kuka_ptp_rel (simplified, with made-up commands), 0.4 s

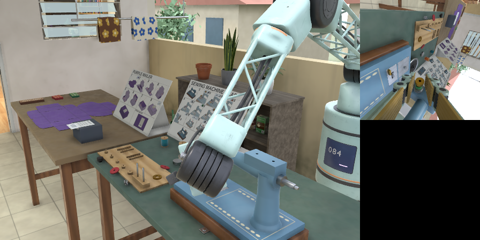R joints -11 66 70 -39 101 -136, 801 -60 180, -54 -74 -40, 1 -48 88, 29. Torso joints 164. Base. Camera 1348 635 610, -54 -78 -32, -82 57 -1

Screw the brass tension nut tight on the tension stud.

PTP_REL {A1 5.00, A2 -5.35, A3 1.83, A4 12.96, A5 -7.90, A6 -16.39}
